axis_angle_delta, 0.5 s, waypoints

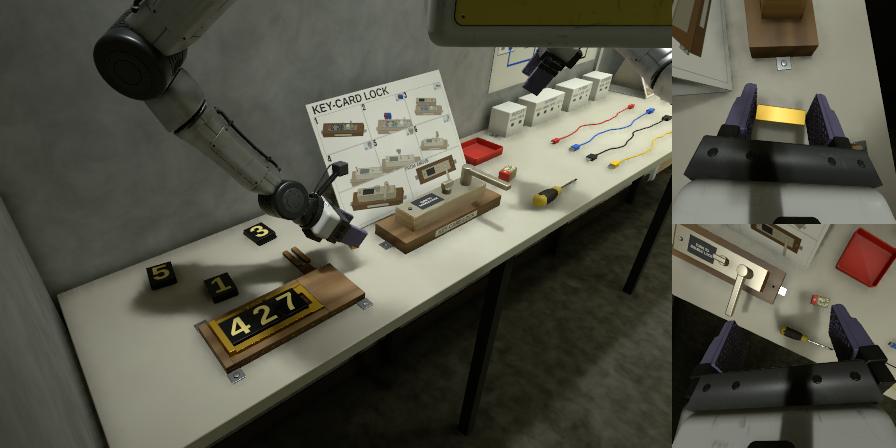R 541 -112 299, 11 46 -88, 98 -18 3, 94. L 254 260 69, 40 -67 -62, -86 -51 0, 57. Base. Camera -523 172 604, 82 13 -55, 13 -99 -3

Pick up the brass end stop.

right position: -0.1 0.0 -0.1; rotation: -0.57 0.82 -0.07 0.1
left position: -11.3 4.2 1.1; rotation: -0.04 0.00 1.00 11.1; gripper: 4.7
base: 0.0 0.0 0.0
